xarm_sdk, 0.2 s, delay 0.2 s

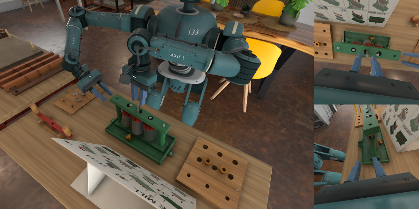R 398 -225 935, 5 82 -57, 100 -7 -1, 36. L 456 -30 1046, 8 -2 -100, -26 -97 -1, 26. Base. Camera 846 181 1475, -66 -24 -72, -38 92 5
right.set_servo_cartesian([398.3, -224.8, 935.2, -179.3, -55.0, 85.5])
right.set_gripper_position(275)
left.set_servo_cartesian([456.3, -30.4, 1046.1, -179.7, -4.7, -15.1])
left.set_gripper_position(203)
base.move(0.0, 0.0, 0.0)

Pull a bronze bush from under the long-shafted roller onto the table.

right.set_servo_cartesian([362.5, -208.7, 930.9, -179.4, -57.0, 82.8])
left.set_servo_cartesian([456.4, -30.4, 1046.2, -179.7, -4.7, -15.1])
base.move(-0.1, -0.2, 0.0)
